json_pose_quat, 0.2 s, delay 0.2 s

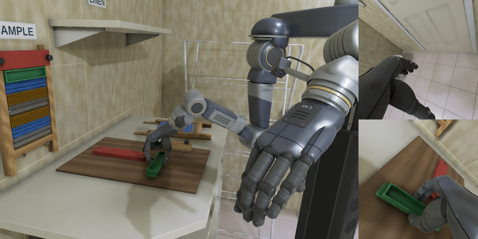R 435 -314 34, 0 0 -100, 75 -66 0, 28, tips 15 24 124, 24 67 125, 7 67 125, -10 41 65, -21 40 58. L 522 218 221, 0 0 -100, -100 0 0, 96, tips 15 12 123, 21 -106 124, 4 -106 125, -13 -107 122, -28 -104 102. Base. Camera 817 430 426, -51 -81 -28, -85 52 4
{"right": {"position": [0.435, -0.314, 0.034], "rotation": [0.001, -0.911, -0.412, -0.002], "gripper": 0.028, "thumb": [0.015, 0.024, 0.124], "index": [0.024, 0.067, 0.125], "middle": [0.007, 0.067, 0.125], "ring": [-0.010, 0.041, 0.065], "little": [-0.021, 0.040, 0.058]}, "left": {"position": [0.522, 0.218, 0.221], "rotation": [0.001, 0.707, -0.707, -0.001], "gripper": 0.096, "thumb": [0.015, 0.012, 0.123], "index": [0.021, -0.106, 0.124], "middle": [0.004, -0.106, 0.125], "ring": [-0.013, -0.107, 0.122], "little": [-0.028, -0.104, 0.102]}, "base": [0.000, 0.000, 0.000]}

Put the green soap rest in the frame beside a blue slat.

{"right": {"position": [0.418, -0.360, 0.088], "rotation": [0.001, -0.911, -0.413, -0.001], "gripper": 0.012, "thumb": [0.016, 0.040, 0.120], "index": [0.023, 0.058, 0.122], "middle": [0.006, 0.057, 0.122], "ring": [-0.010, 0.041, 0.060], "little": [-0.020, 0.041, 0.055]}}
